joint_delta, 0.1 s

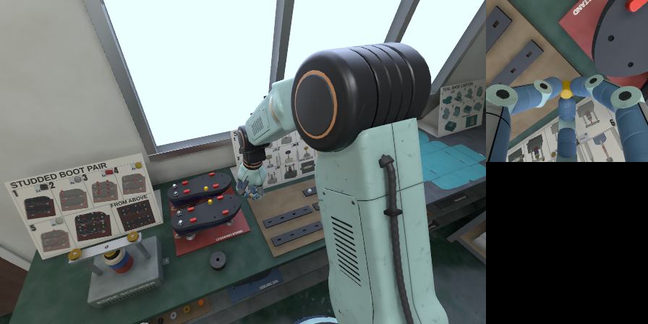R joints 1 24 108 0 43 -18, 465 -6 185, 0 0 -100, 96 30 0, 10, tips 0 -14 146, 11 6 146, -11 6 146. Torso joints 309. Base. Camera 48 181 767, 69 -26 -68, -35 -94 0

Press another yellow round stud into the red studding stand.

R452505491500502562490t500509495i486493492m513492493 B500500500
